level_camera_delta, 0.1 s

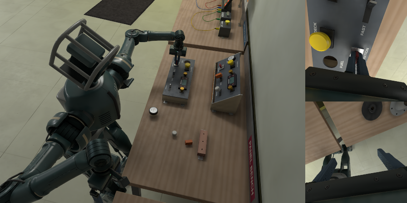R -145 782 336, 1 100 -1, -40 0 -92, 110. L 173 1028 1324, -1 100 0, -97 -1 23, 6. Base. Camera 1107, 0 73 68, 100 0 0

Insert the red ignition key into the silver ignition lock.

R500501500 L501498499500501500511 B500500500
